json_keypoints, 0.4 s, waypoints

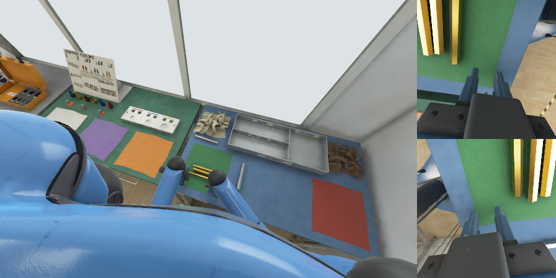R 289 45 32, 0 1 -100, 100 -2 0, 30. L 293 225 34, 0 0 -100, -100 3 0, 29. Base. Camera 94 19 896, 49 15 -86, 29 -96 0
{"right": {"points": [288.7, 44.0, 152.2, 263.7, 45.4, 32.2, 314.1, 44.2, 32.3]}, "left": {"points": [293.1, 225.0, 154.0, 268.2, 225.7, 34.1, 317.6, 224.4, 34.0]}, "base": [0.0, 0.0, 0.000]}

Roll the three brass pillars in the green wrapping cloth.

{"right": {"points": [288.4, 44.9, 133.0, 263.1, 46.1, 13.0, 313.5, 44.9, 12.9]}, "left": {"points": [293.4, 225.2, 135.4, 268.6, 225.9, 15.5, 318.0, 224.5, 15.4]}, "base": [0.0, -0.1, 0.000]}
